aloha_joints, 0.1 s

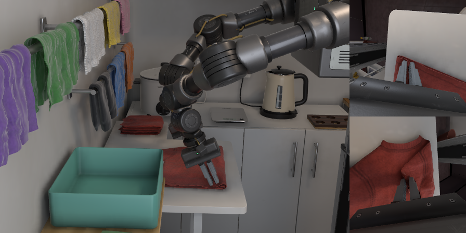R joints 76 -5 -125 54 -64 30 66, 465 -58 30, -42 2 -91, -90 5 42, 10. L joints 74 16 -114 77 -72 12 58, 423 187 27, -42 3 -91, 91 -4 -42, 8. Torso joints 905. Base. Camera 534 1519 645, 1 -95 -30, -100 -1 1
[1.289, 0.285, -1.994, 1.340, -1.254, 0.215, 1.017, 0.08, 1.332, -0.090, -2.183, 0.950, -1.123, 0.530, 1.151, 0.09, 0.905, 0.000, 0.000, 0.000]

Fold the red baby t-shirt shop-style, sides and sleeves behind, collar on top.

[1.288, 0.285, -1.995, 1.339, -1.254, 0.215, 1.016, 0.15, 1.333, -0.090, -2.182, 0.951, -1.124, 0.530, 1.151, 0.18, 0.905, 0.000, 0.000, 0.000]
